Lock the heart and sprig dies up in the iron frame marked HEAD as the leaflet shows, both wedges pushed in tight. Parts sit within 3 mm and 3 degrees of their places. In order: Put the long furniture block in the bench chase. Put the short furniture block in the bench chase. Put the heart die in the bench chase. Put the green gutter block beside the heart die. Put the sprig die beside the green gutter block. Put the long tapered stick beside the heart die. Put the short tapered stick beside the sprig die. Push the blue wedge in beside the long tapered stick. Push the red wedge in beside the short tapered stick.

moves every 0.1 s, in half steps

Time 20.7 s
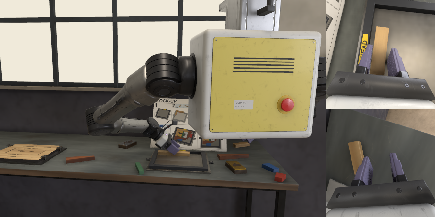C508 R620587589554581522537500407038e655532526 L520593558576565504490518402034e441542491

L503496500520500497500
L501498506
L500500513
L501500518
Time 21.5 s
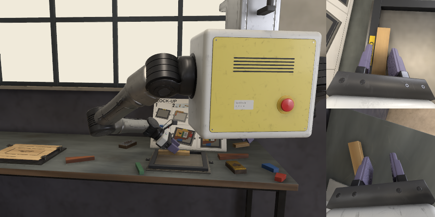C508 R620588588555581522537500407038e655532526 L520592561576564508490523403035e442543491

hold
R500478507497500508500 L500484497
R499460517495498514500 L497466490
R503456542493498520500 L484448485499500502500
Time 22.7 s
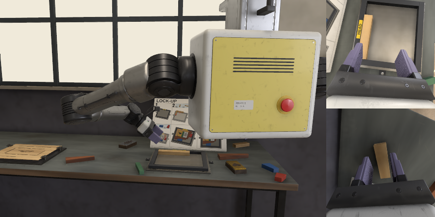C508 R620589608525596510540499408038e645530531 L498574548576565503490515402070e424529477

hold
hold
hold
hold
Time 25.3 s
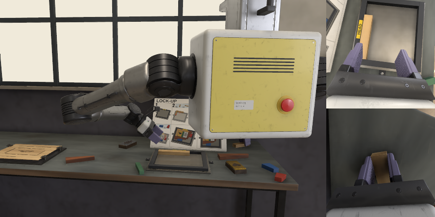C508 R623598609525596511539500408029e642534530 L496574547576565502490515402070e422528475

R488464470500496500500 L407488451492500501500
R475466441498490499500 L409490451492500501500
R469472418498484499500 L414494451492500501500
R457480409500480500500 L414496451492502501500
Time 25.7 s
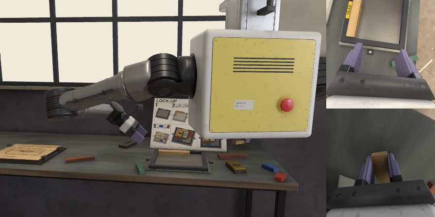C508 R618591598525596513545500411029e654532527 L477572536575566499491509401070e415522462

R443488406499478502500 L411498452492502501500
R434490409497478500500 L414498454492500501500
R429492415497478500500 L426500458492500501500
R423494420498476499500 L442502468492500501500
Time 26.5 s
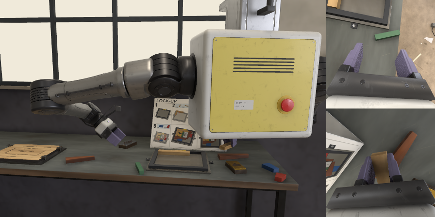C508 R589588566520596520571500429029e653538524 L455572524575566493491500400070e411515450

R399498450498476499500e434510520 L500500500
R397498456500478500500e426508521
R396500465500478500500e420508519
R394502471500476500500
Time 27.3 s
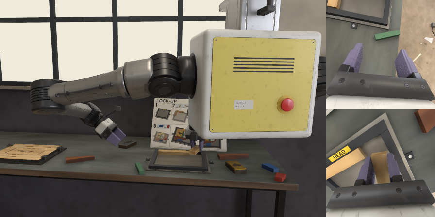C508 R545588551512596525590500457029e617541530 L455572524575566493490500400070e411515450

R388502498502476501500
R388502502502476501500
R391504507500478500500
R393506511500478500500
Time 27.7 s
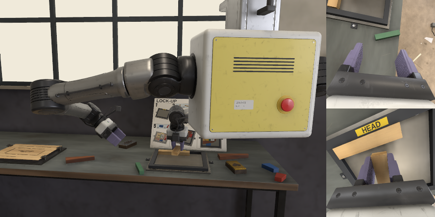C508 R518589551508596527597499475029e595538528 L455572524575566493490500400070e411515450

R406508514500476503500
R426508514500478503500
R461506511502486501500
R488502506
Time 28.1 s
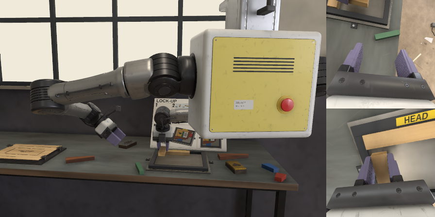C508 R502590553503596527599500489029e580536524 L455572524575566493490500400070e411515450

hold
hold
hold
R500500500
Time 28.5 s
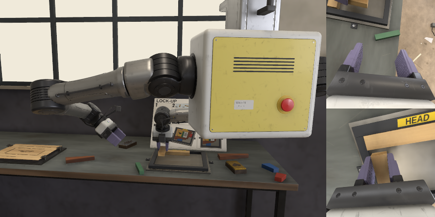C508 R502590554503596528599500490029e580536524 L455572524575566493490500400070e411515450

R500504500
R502512501498500499500
R500520500
R500528500
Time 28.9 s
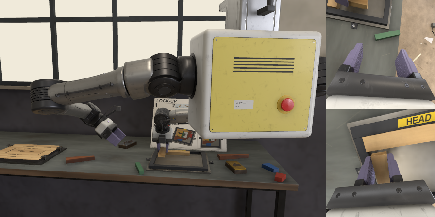C508 R502593554503596527599500490029e580536523 L455572524575566493490500400070e411515450

R501528498
R501522498
R499512502
R500506507
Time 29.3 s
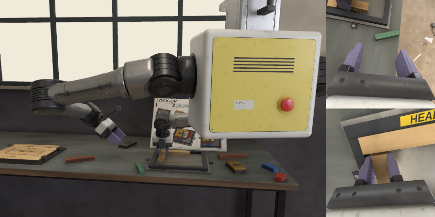C508 R502597554503596527599500490029e579538522 L455572524575566493490500400070e411515450

R501504508500500500510
R502502504500500500505
hold
R500500500
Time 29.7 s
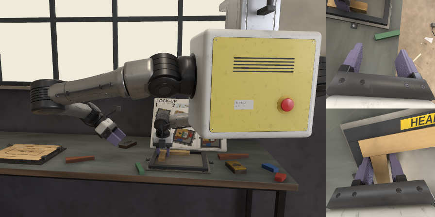C508 R503598555503596527599499490037e579538522 L455572524575566493490500400070e411515450

R498496493500500507500
R496488479503500520500
R501486476504500528500
R502488481503500532500
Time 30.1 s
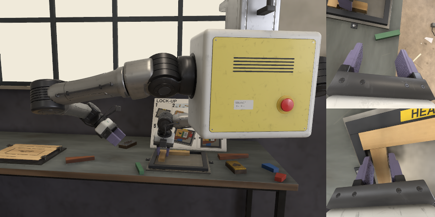C508 R502596552494596529599509490034e586541524 L455572524575566493490500400070e411515450

R499492492501500526500
R494496498500500513500
R490498500
R483500502
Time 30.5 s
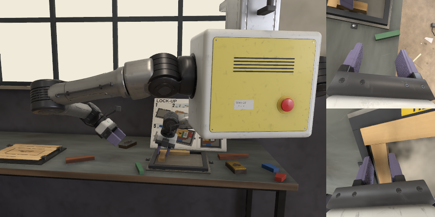C508 R502595550481594529597523490034e591543524 L455572524575566493490500400070e411515450

R482500504
R483500502
R489500501
hold
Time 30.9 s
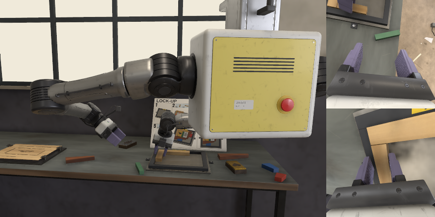C508 R498595551481594529597523490035e587542523 L455572524575566493490500400070e411515450

hold
hold
R504484498 L528496499500510500500
R514466498500498500500 L561492499500520500500
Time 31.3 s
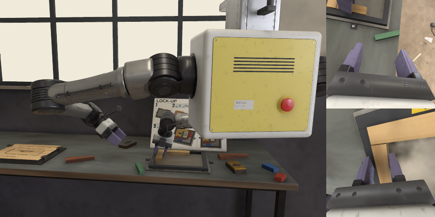C508 R499594551481594529597523490034e588542524 L457571524574566491488500401070e411516451

R534448501500492500500 L590492501500526500500e513518543
R556438503500482497515 L604494499500528500500e517520551
R578444500498472496500 L611496497500530500500
R597456499496466495500 L611500497500530500500
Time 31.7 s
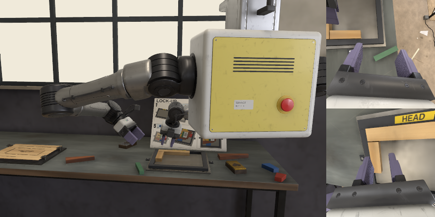C508 R509582550479594526598522502039e600537530 L478570524571566476468500405070e414520461

R611468500495464494500 L612500498500530500500
R613474501496462495500 L612502498500530500500
R613480501498462493500 L610502498500530500500
R614484499498462493500 L610504498500530500500e556530581
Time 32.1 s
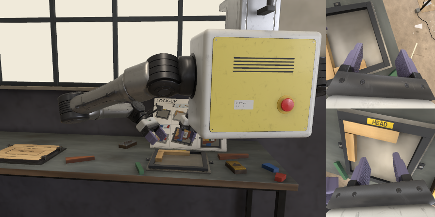C508 R532576550477595518594518528049e625533534 L502570523564566461448500415070e423529477

R615486498498462493500 L608504497500530500500
R617490499498462493500 L608506500500530500500
R616492501498462493500 L610508498500530500500
R616492501498462493500e602464475 L610508498500530500500
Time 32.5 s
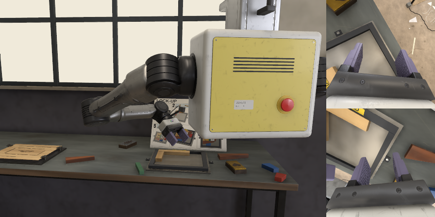C508 R557573550477597511584514553049e648528531 L525572523553567448430500429070e439535494

R616492501499462492500 L607508499500528500500
R616494501500464493500 L608510500500528500500
R614496499500464493500 L607514499500530500500
R616498501500462493500 L607514499501530498500
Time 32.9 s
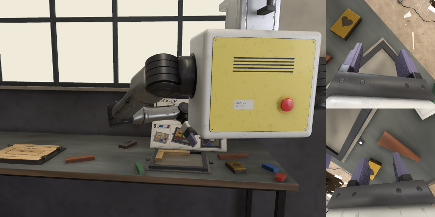C508 R581572550480598505567510573049e668521523 L548574523540566437416499446070e460540508

R616498501502462494500 L607516499503530500500e618504550
R616500501502464494500 L606520500502530501500e624500542
R614500499502464494500 L604526502500528500500e630502531
R616500501502462494500 L598532500500528500500
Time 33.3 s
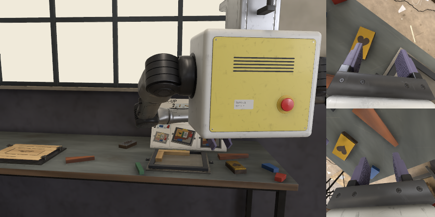C508 R606571550483599501545507589049e685515511 L571578523525567430406500466070e487541517

R616502501504462495500 L580540498500530500500
R613504501505462494500 L554542499500528500500
R613506501505464494500 L526528499503516500500
R610508501504464495500 L507510500503506500500
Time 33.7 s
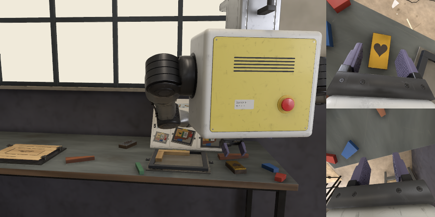C508 R631572550487599500519502598049e697511497 L584586523512567427401500484070e507541518

R597508502504462495500
R577508501504464495500
R544506501502478497500
hold
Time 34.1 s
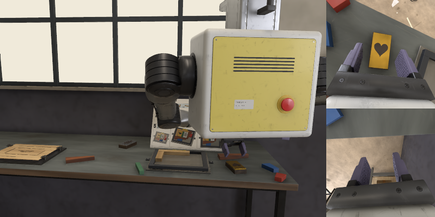C508 R648574551490599500496500600049e702508489 L584586523512567427401500484070e507541518

R500500500
hold
L501504496
L500518480
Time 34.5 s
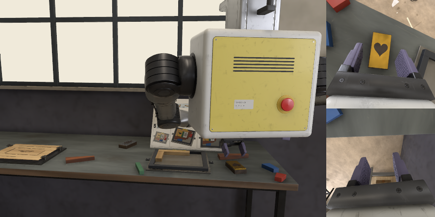C508 R648574551490599500496500600049e702508489 L584586523512567427401500484070e507542518

L500536464
L501544466
R500500500 L501540476
L502528491500498500500
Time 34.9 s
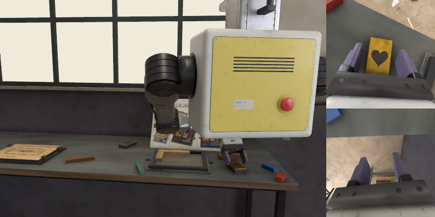C508 R648574550490599500496500600049e702508489 L584594516512567427401500484070e506547515

L500518500
L499508502
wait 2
L500500500500500500460
L500500500500500500460
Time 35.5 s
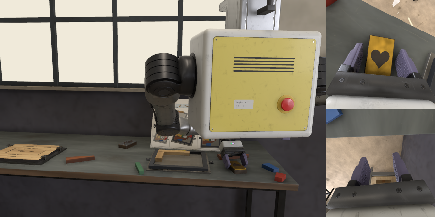C508 R648574551490599500496500600049e702508489 L584597516512567427401500483070e507548514

L500500500500500500460
hold
L500500500500500500460
L500500500500500500460
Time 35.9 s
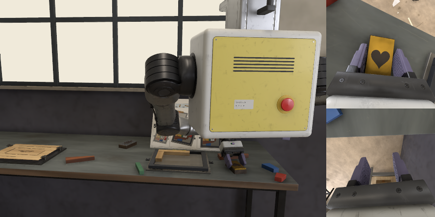C508 R648574551490599500496500600049e702508489 L584597516512567427401500483055e507548514

L500500500500500500490
L500500500500500500490
L500500500500500500490
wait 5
L500486500
L497472500500502500500
L485464506500510500500
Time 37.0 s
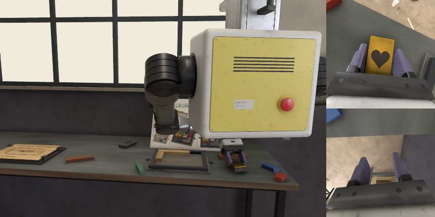C508 R648574551490599500496500600049e702508489 L583594516512567427401500484055e506547515

L471462511500518500500
L466472512498528499500
L464482510498536499500e508474516
Re502494501 L468490508500540500500e514468518
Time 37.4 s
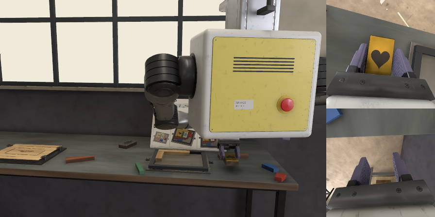C508 R648574551490599500496500600049e702508489 L576588518495567426400500507055e505542517

L467490510500540500500e516456522
L467492513500538500500e515446524
L466492514500538500500e517442523
L466494512500540500500e514450518
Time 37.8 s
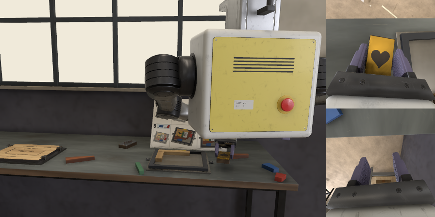C508 R648574551490599500496500600049e702507489 L569587521474567430406500535055e508532522

L466494512500540500500e513452515
L467494513500538500500e515456514
L466494514502538501500e516454512
L466496514502538501500e514458511
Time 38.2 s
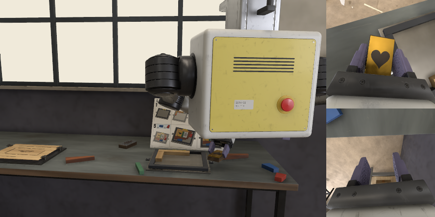C508 R648574551490599500496500600049e702507489 L561586523455567441420500560055e511522525

L469496514500538500500e510468507
L469496514500538500500e504478505
L466494514500540500500e499480504
L466496514500540500500e496482505
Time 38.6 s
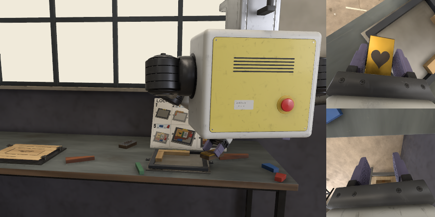C508 R648574551490599500496500600049e702507489 L554585526440567456441500581055e512517527

L468496516500538500500e496482505
L468498516500538500500e496482505
L469496517500538500500
L471498515500538500500
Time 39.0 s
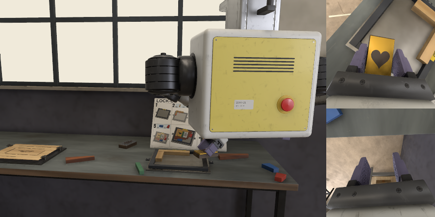C508 R648574551490599500496500600049e702507489 L547585529430567475466500594055e511513527

L471496515500538500500
L471498515500538500500
L471498515500538500500
L471498515500538500500
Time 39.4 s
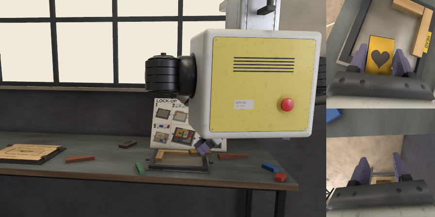C508 R648574551490599500496500600049e702507489 L541584533426567495494500600055e508509528

L471498515500538500500
L471498515500538500500e485470503
L472498516500538500500e488470503
L472498516500540500500e483480502
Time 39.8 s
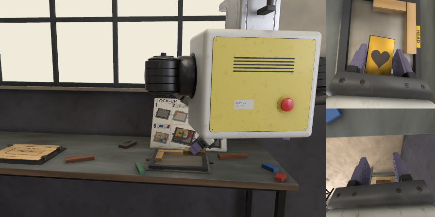C508 R648574551490599500496500600049e702507489 L535584536428567517523500597055e505503529

L473500515500538500500e472488501
L473498515500538500500
L473500515500538500500
L473500515500538500500
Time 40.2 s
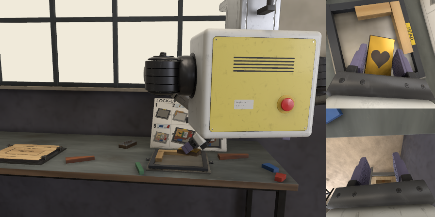C508 R648574551490599500496500600049e702507489 L529585539436567536550500587055e499500529

L473500515500538500500
L473500515500538500500e458492498
Re500502500 L475500513500538500500e438512492
L475500513500538500500e427522490
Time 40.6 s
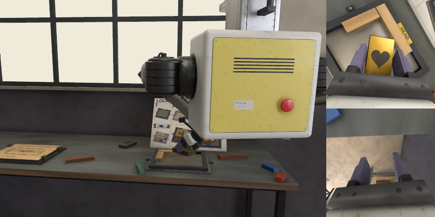C508 R648574551490599500496500600049e702508489 L523585542448567553572501569055e490498529

L475500513500540500500e423518486
L475502513500540500500e419522481
L476500512502538501500e421520477
L479502511501538498500e421522472
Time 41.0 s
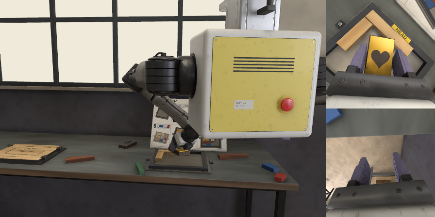C508 R648574551490599500496500600049e702507489 L518585545466567566589501546055e473502525

L480502513501538498500e423520469
L480502510500538500500e420520463
L483502509500538500500e420520459
L485502509500540500500e426520456
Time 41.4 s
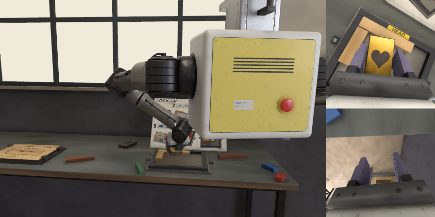C508 R648574551490599500496500600049e702508489 L514586547486567573598500519055e456507517

L487504507500540500500e428518452
L489504504500538500500e433524449
L492506504501536498500e444522452
L496504502501522498500e466516469
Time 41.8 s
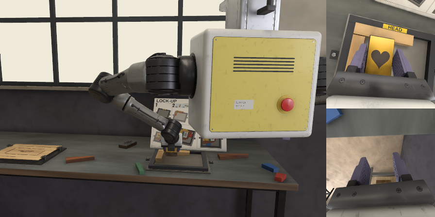C508 R648574551490599500496500600049e702507489 L512587548506567574600500492055e443511507

L499500502500508500500
hold
hold
L500508500
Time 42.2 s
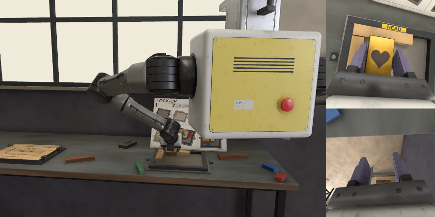C508 R648574551490599500496500600049e702508489 L512587548507567574600500491055e441512506

L500518500e495524491
L500526500501502498500e492536484
L500528500e495534486
L498524499500500500500
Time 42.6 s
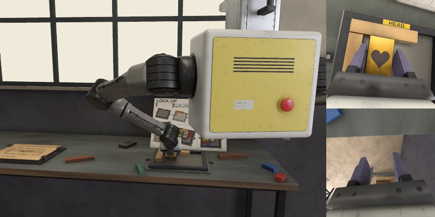C508 R648574551490599500496500600049e702508489 L512593548508567574599500490055e440518503

L499516502
L501508506
L501506508498500499510
L501502506500500500504
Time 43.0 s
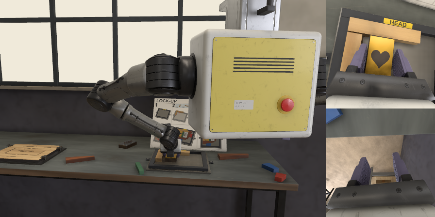C508 R648574551490599500496500600049e702508489 L513595549508567574599500490055e441520504

L500502503500500500500
hold
hold
hold
